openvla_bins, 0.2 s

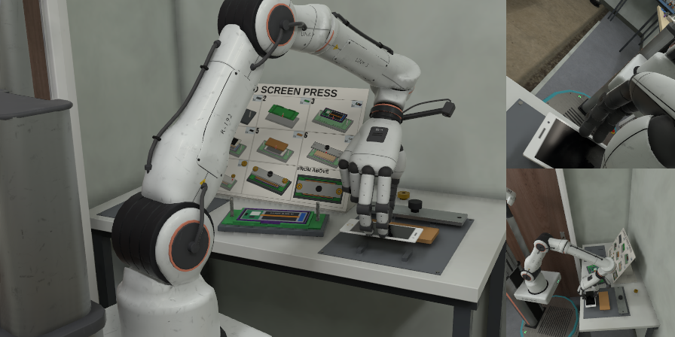R 248 100 1265, 2 96 26, -46 24 -85, 47, tips 20 34 176, 34 100 178, 9 104 178, -14 59 80, -31 59 73. Base. Camera 519, -3 -96 -27

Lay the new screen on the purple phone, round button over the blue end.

120 113 129 128 108 122 61 128 128 128 128 128 128 128 128 128 128 129 127 128 128 128 128 128 128
